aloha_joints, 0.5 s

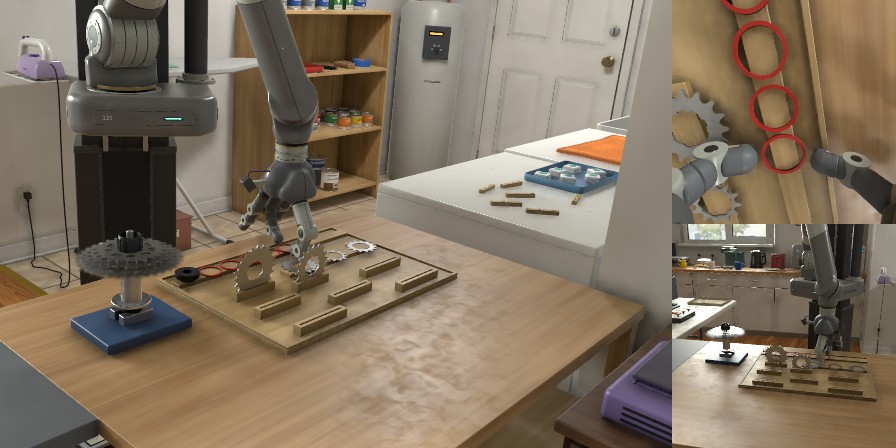R joints -25 39 21 126 -45 25 -126, 359 291 19, 0 0 -100, -95 -31 0, 46, tips 0 -36 158, 30 123 159, 0 33 160, -30 122 159. Torso joints 786. Base. Camera 1655 -3 529, -91 27 -32, 26 96 7
[-0.443, 0.674, 0.365, 2.202, -0.779, 0.432, -2.192, 0.30, 0.000, -0.036, 0.158, 0.030, 0.123, 0.159, 0.000, 0.033, 0.160, -0.030, 0.122, 0.159, 0.786, 0.000, 0.000, 0.000]

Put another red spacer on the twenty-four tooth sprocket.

[-0.441, 0.675, 0.366, 2.204, -0.780, 0.429, -2.192, 0.16, 0.000, -0.025, 0.158, 0.030, 0.125, 0.157, 0.000, 0.021, 0.160, -0.030, 0.125, 0.156, 0.786, 0.000, 0.000, 0.000]
